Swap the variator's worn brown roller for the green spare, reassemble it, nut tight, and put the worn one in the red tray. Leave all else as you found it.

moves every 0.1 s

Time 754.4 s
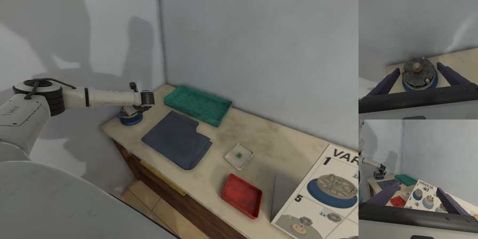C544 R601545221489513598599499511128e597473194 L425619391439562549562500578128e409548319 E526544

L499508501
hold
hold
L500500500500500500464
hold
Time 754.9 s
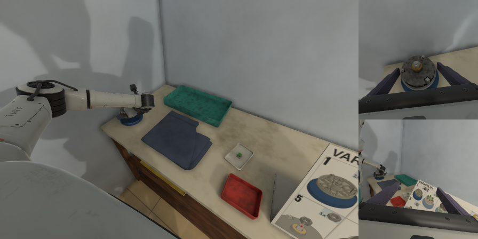C544 R601545221489513598599499511128e597473194 L425621392439562549562500578128e410549319 E526544

hold
hold
hold
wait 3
L503498495
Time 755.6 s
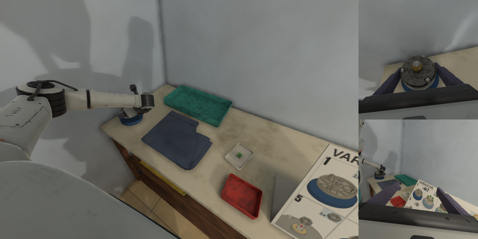C544 R601545221489513598599499511128e597473194 L424621392439562549562500578108e410549319 E526544

L506496490
L509496484
L512496480
L511498482e501497501
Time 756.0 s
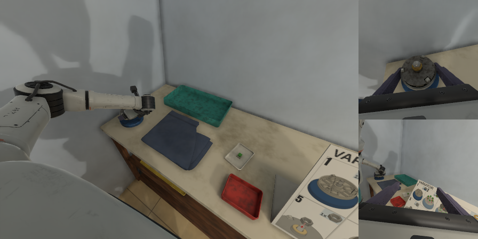C544 R601545221489513598599499511128e597473194 L427621387439562549563500578108e409549318 E526544

L509499486
L507500490
L505500492500500499520
hold
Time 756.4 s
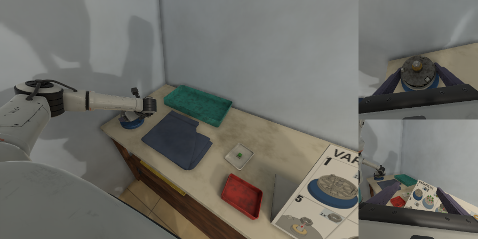C544 R601545221489513598599499511128e597473194 L428621384439562549563500578108e409548318 E526544

hold
L504500494
hold
L501500499500499500500
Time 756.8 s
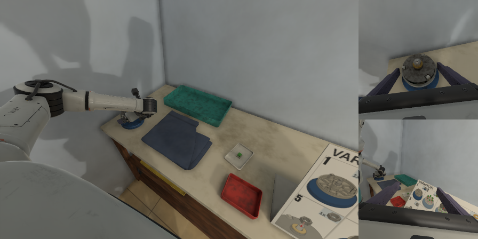C544 R601545221489513598599499511128e597473194 L429621383439562549563500578128e409548319 E526544

hold
hold
hold
L500491500
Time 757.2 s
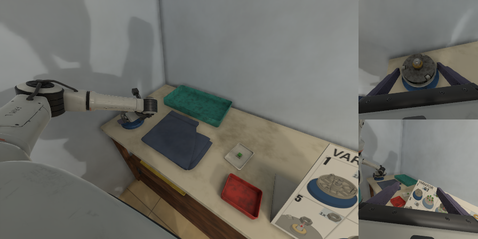C544 R601545221489513598599499511128e597473194 L429621383439562549562500578128e409549319 E526544

L500482501500502500495
L502479502497513498500
L504479503494525497487
L506484503491537496500
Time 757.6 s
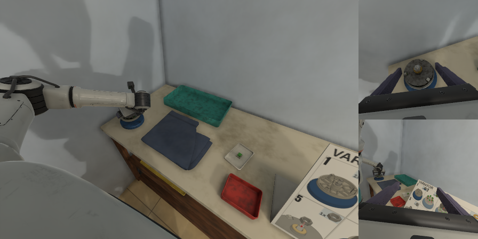C544 R601545221489513598599499512128e597473194 L430612384451566557577502564115e400543313 E526544

L508491502489544496491
L508494501490543497500
L508494500490540499500
L507494500491538500492
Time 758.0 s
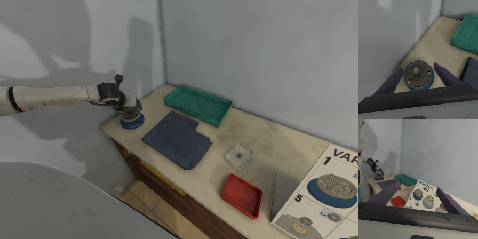C544 R601545221489513598599499512128e597473194 L434609384494578563600505504106e382539296 E526544

L505494500492535501500
L503494499492533503491
L503495498492534504500
L503495497492535504500
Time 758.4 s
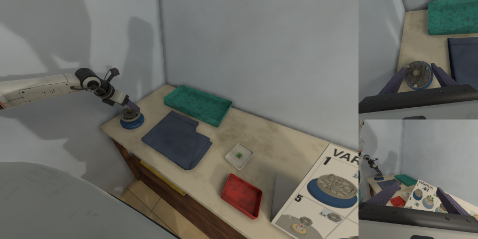C544 R601545221489513598599499511128e597473194 L435606384521585548588505453089e378538291 E526544

L502494497493536505492
L501494496492539506500
Re501500500 L501494495491542507492e522494529
L500493496494545509500
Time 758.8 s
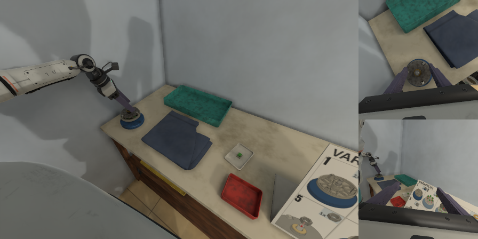C544 R601545221489513598599499511128e597473194 L436604382534592520546502411073e385537299 E526544

L498491497499547511491
L496493497502548512500
L495492500503548512492
L494492501504547513500
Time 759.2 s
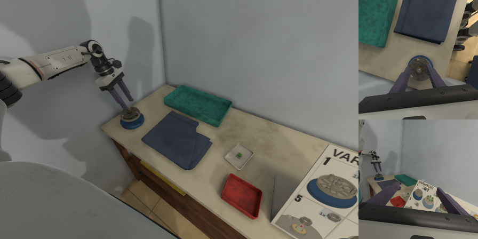C544 R601545221489513598599499511128e597473194 L434600381524597498474505404056e396535311 E526544

L494492501505547512490
L494494501506547511500e511492508
L495497502506546511500e505493502
L497502502505535508500e501497500
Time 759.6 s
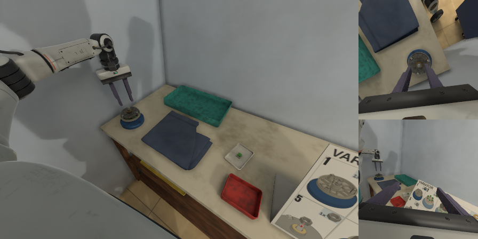C544 R601545221489513598599499511128e597473194 L432597382504600497416502446046e401532314 E526544

L499507502504521504500
L499506501502510501500
hold
hold
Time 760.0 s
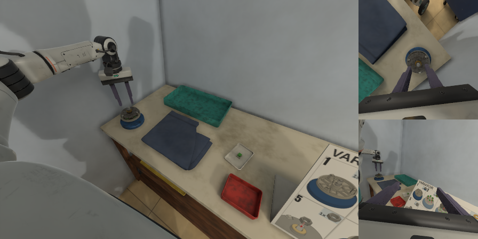C544 R601545221489513598599499511128e597473194 L431599382500600500407500464046e400532314 E526544

L500500500
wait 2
L500505500500500500494
L500511500500500500481
L500518499
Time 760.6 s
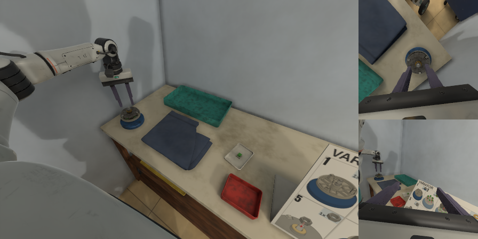C544 R601545221489513598599499511128e597473194 L431602382500600500407500464046e400533314 E526544

L500522499
L500518500
L500512500
L500506500
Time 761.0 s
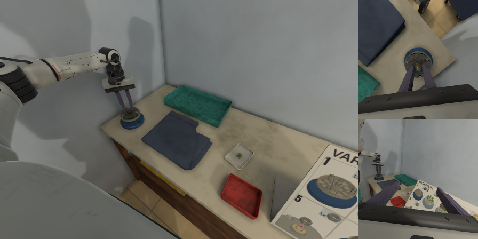C544 R601545221489513598599499511128e597473194 L431609382500600500407500464027e400535314 E526544

L500502500
hold
L500500500500500500481
hold
hold
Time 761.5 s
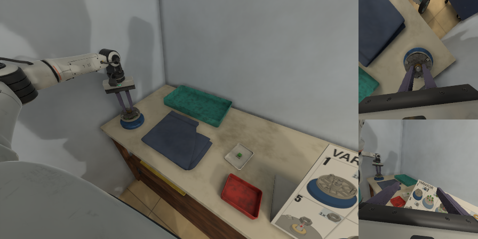C544 R601545221489513598599499511128e597473194 L431610382500600500407500464025e400536314 E526544

hold
hold
hold
L500500500500496500500
L500500500500478500500
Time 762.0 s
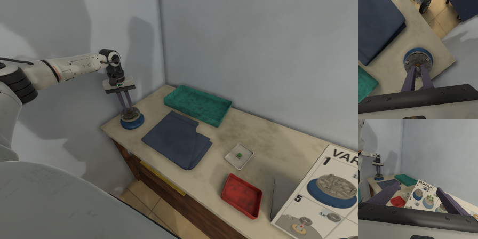C544 R601545221489513598599499511128e597473194 L431610382500600500410500457018e400536314 E526544

L500500500500459500500
L500500500500450500500
L500500500500447500500
L500500500500446500500
